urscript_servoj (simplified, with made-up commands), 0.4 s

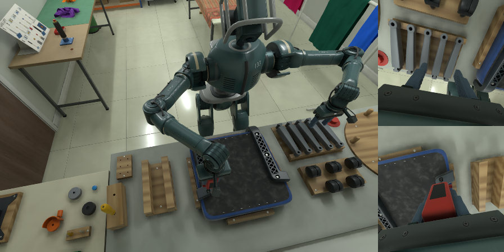R joints 98 42 -88 79 -86 98 -144, 538 -255 255, 1 -1 -100, 3 -100 1, 42. L joints 106 76 -98 122 -83 94 -134, 364 326 222, 0 0 -100, 1 -100 0, 60. Torso joints 368. Base. Camera 766 -364 968, -57 8 -82, 19 98 -3
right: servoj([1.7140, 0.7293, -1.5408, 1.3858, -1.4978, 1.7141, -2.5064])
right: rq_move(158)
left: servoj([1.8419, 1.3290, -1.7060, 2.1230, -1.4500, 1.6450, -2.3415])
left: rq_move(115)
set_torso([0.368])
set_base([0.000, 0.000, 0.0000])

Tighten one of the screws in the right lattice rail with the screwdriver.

right: servoj([1.7271, 0.7270, -1.5316, 1.3794, -1.4873, 1.7334, -2.5860])
right: rq_move(181)
left: servoj([1.8428, 1.3314, -1.7052, 2.1248, -1.4495, 1.6457, -2.3419])
